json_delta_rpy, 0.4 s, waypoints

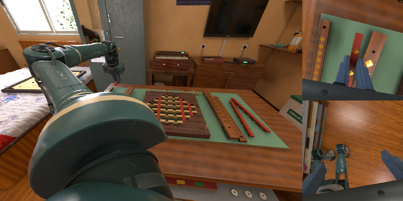R 350 -329 1141, 0 0 -100, 0 -100 0, 110. L 145 780 916, 9 22 -97, 87 -50 -3, 13. Base. Head 66 35. Camera 65 80 1229, 34 75 -57, 91 -41 0

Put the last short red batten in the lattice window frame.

{"right": {"position": {"x": 0.1, "y": 0.3, "z": 0.4}}, "left": {"position": {"x": 67.4, "y": -127.3, "z": 0.3}, "rotation": {"roll": 0.9, "pitch": 3.7, "yaw": 0.0}, "grip": 0.06}}
